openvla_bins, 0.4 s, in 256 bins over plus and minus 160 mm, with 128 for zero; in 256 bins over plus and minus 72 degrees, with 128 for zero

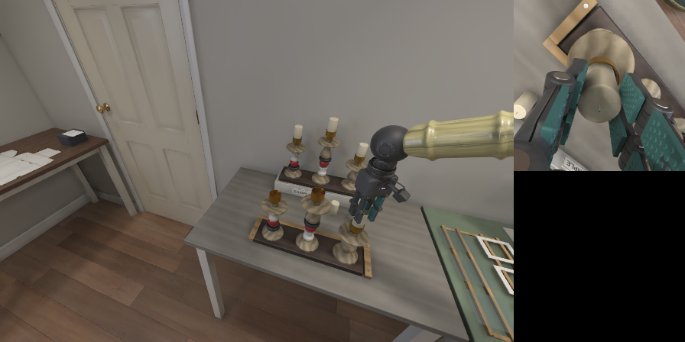R 316 124 623, 0 81 58, -98 10 -14, 31. Base. Camera 695, 0 -82 -58

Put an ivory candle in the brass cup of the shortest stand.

128 130 130 128 128 128 116 128 128 128
